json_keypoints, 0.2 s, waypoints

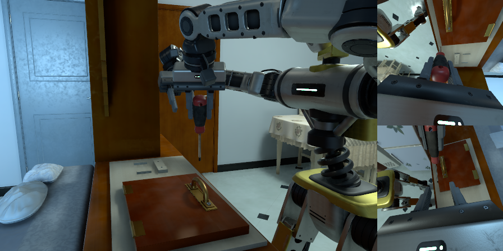R 406 -151 220, -1 68 -73, 100 2 0, 45. L 406 -17 218, -17 -40 -90, 93 -37 0, 33. Base. Camera 619 563 298, -30 -94 -17, -95 30 0
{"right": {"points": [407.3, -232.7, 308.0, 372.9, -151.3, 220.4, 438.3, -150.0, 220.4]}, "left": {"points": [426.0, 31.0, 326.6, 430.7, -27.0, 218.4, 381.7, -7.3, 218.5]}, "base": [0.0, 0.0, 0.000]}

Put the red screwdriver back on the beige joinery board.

{"right": {"points": [407.2, -232.6, 307.7, 372.8, -151.1, 220.3, 438.2, -149.8, 220.3]}, "left": {"points": [418.6, 22.2, 315.1, 414.2, -43.8, 214.5, 394.5, -39.4, 214.4]}, "base": [-0.1, 0.1, 0.000]}
